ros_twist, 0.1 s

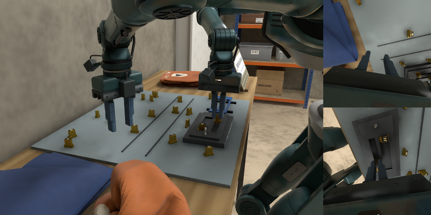R 262 30 61, 0 0 -100, 100 1 0, 8. L 459 246 90, 0 -1 -100, -44 -90 1, 39. Base. Camera 144 796 355, 33 -88 -34, -94 -35 -1

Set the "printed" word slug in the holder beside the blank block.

right_twist: {linear: {x: -0.005, y: -0.002, z: -0.018}, angular: {x: 0.00, y: 0.00, z: 0.00}}
right_gripper: {position: 0.005}
left_twist: {linear: {x: 0.000, y: 0.000, z: 0.000}, angular: {x: 0.00, y: 0.00, z: 0.00}}
left_gripper: {position: 0.039}
cmd_vel: {linear: {x: 0.000, y: 0.000}, angular: {z: 0.00}}
